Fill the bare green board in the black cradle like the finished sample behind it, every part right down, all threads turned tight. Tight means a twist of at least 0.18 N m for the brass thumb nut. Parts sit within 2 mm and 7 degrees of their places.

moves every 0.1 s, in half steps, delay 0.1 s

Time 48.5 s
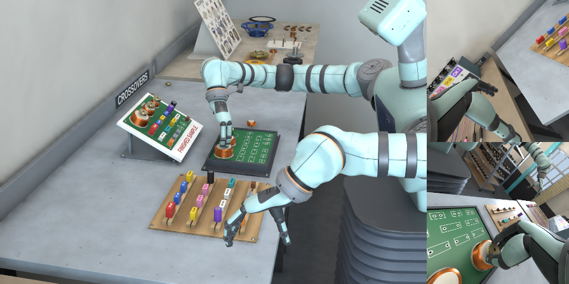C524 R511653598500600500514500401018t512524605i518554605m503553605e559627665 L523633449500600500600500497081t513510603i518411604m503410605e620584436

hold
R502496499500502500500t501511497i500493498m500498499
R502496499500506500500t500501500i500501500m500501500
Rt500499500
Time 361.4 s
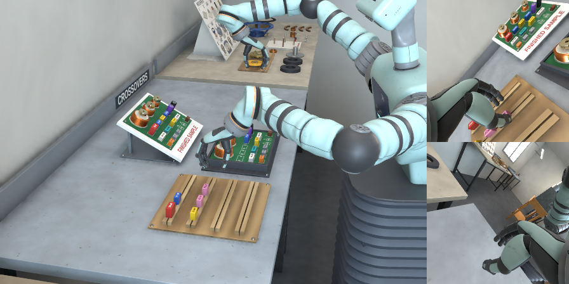C524 R540633722500600500600500496039t512513605i518565605m503565605e587577712 L503648548500600501598500480027t513481605i520441605m505441606e573606487

L465498390
L467502396498502501500
L472506407
L479518431
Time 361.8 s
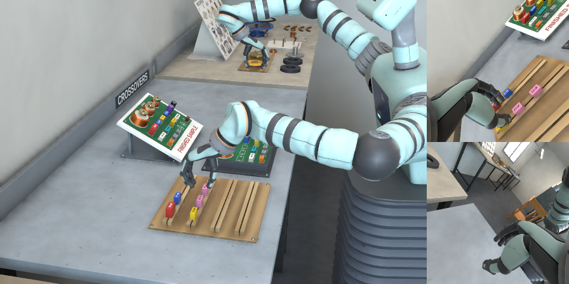C524 R540633721500600500600500496039t512513605i518565605m503565605e587577712 L495649525500600501598500479027t513481605i520441605m505441606e581606481

L486528454
L494530478
L500524494
L503512500
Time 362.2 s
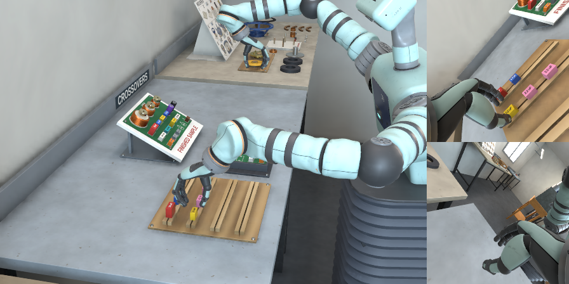C524 R540633721500600500600500496039t512513605i518565605m503565605e587577712 L492655517500600501598500479027t513481605i520441605m505441606e582609479

hold
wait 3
L501496502
L503496503
hold
